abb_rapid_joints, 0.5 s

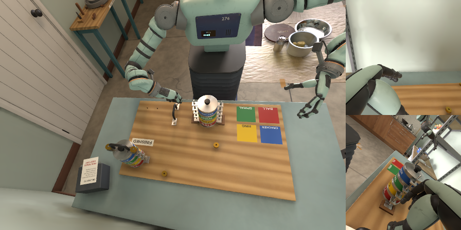R joints 42 47 -11 112 128 -111 10, 435 -167 143, -11 11 -99, 18 98 8, 25, tips 12 13 104, 13 65 105, 5 37 62. L joints 39 111 -35 128 88 -16 86, 481 265 245, 20 -74 -64, -97 -22 -4, 81, tips 13 16 100, 17 -94 102, 3 -95 102. Torso joints 208. Base. Camera 835 16 775, -44 -25 -86, -17 97 -19
T_ROB_R: MoveAbsJ [41.7,46.9,-11.2,112.3,127.5,-110.7,9.9], vmax, fine, tool0;
T_ROB_R: g_MoveTo 25.1;
T_ROB_R: Set_thumb [12.3,13.0,104.2];
T_ROB_R: Set_index [13.2,64.8,105.5];
T_ROB_R: Set_middle [5.4,36.7,62.3];
T_ROB_L: MoveAbsJ [39.3,110.6,-35.2,128.1,87.6,-15.8,86.1], vmax, fine, tool0;
T_ROB_L: g_MoveTo 80.6;
T_ROB_L: Set_thumb [12.8,16.2,100.0];
T_ROB_L: Set_index [17.3,-94.3,102.0];
T_ROB_L: Set_middle [3.2,-95.3,102.4];
Set_torso [207.6];
Set_base [0.0,0.0,0.0];

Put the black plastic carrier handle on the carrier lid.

T_ROB_R: MoveAbsJ [38.6,46.2,-11.3,113.0,126.6,-116.5,-1.6], vmax, fine, tool0;
T_ROB_R: g_MoveTo 25.3;
T_ROB_R: Set_thumb [12.4,13.0,104.2];
T_ROB_R: Set_index [13.2,64.9,105.5];
T_ROB_L: MoveAbsJ [39.3,110.5,-35.2,128.1,87.4,-15.8,86.2], vmax, fine, tool0;
T_ROB_L: Set_thumb [12.4,17.2,99.7];
T_ROB_L: Set_index [17.5,-95.6,101.2];
T_ROB_L: Set_middle [3.2,-95.4,102.3];
Set_base [-0.1,0.1,0.0];
